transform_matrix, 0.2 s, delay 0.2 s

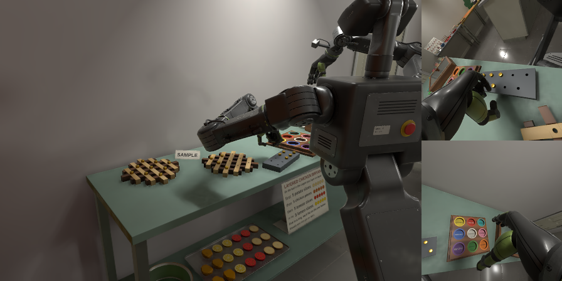R 463 -104 328, 1 0 -100, 100 0 1, 96, tips 15 -12 123, 21 106 124, 4 106 125, -13 107 122, -28 104 102. L 408 133 63, 0 0 -100, 24 97 0, 13, tips 17 -27 106, 18 -67 108, 7 -44 74, -10 -40 66, -21 -39 59. Base. Camera -663 638 484, 92 -21 -32, -22 -98 0
right matrix: 0.000 1.000 0.006 0.463 1.000 0.000 -0.003 -0.104 -0.003 0.006 -1.000 0.328; gripper: 0.096; thumb: 0.015 -0.012 0.123; index: 0.021 0.106 0.124; middle: 0.004 0.106 0.125; ring: -0.013 0.107 0.122; little: -0.028 0.104 0.102
left matrix: -0.971 0.239 0.001 0.408 0.239 0.971 -0.003 0.133 -0.002 -0.002 -1.000 0.063; gripper: 0.013; thumb: 0.017 -0.027 0.106; index: 0.018 -0.067 0.108; middle: 0.007 -0.044 0.074; ring: -0.010 -0.040 0.066; little: -0.021 -0.039 0.059
base: 0.000 0.000 0.000

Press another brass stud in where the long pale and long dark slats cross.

right matrix: 0.000 1.000 0.006 0.464 1.000 0.000 -0.002 -0.104 -0.002 0.006 -1.000 0.328
left matrix: -0.962 0.273 0.000 0.399 0.273 0.962 0.006 0.086 0.002 0.006 -1.000 0.044; gripper: 0.014; index: 0.017 -0.068 0.108; ring: -0.010 -0.040 0.065
